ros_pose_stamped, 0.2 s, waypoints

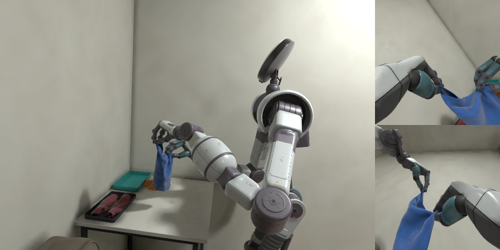R 576 59 341, 76 59 -26, 20 16 97, 0, tips 19 48 152, 28 65 155, 6 64 154. L 606 189 435, 59 -37 -72, -59 41 -69, 0, tips 19 -54 152, 34 -60 154, 5 -59 154. Base. Camera 266 1401 704, 16 -98 -14, -98 -17 6
right_pose: {position: {x: 0.5761, y: 0.0586, z: 0.3408}, orientation: {x: 0.346, y: 0.714, z: 0.546, w: 0.270}}
right_gripper: {position: 0.0000}
right_thumb: {thumb_x: 0.0195, thumb_y: 0.0484, thumb_z: 0.1525}
right_index: {index_x: 0.0277, index_y: 0.0646, index_z: 0.1546}
right_middle: {middle_x: 0.0057, middle_y: 0.0638, middle_z: 0.1543}
left_pose: {position: {x: 0.6055, y: 0.1887, z: 0.4348}, orientation: {x: -0.435, y: 0.819, z: -0.324, w: 0.186}}
left_gripper: {position: 0.0000}
left_thumb: {thumb_x: 0.0191, thumb_y: -0.0540, thumb_z: 0.1520}
left_index: {index_x: 0.0340, index_y: -0.0597, index_z: 0.1540}
left_middle: {middle_x: 0.0052, middle_y: -0.0592, middle_z: 0.1541}
base: {forward: 0.0000, left: 0.0000, turn_left: 0.000}

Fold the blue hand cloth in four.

right_pose: {position: {x: 0.5731, y: 0.0750, z: 0.3426}, orientation: {x: 0.330, y: 0.711, z: 0.564, w: 0.260}}
right_thumb: {thumb_x: 0.0243, thumb_y: 0.0698, thumb_z: 0.1443}
right_index: {index_x: 0.0286, index_y: 0.0490, index_z: 0.1481}
right_middle: {middle_x: 0.0062, middle_y: 0.0572, middle_z: 0.1510}
left_pose: {position: {x: 0.6040, y: 0.2045, z: 0.4188}, orientation: {x: -0.406, y: 0.838, z: -0.325, w: 0.164}}
left_thumb: {thumb_x: 0.0240, thumb_y: -0.0738, thumb_z: 0.1433}
left_index: {index_x: 0.0290, index_y: -0.0450, index_z: 0.1476}
left_middle: {middle_x: 0.0061, middle_y: -0.0530, middle_z: 0.1499}
base: {forward: 0.0000, left: 0.0002, turn_left: 0.000}
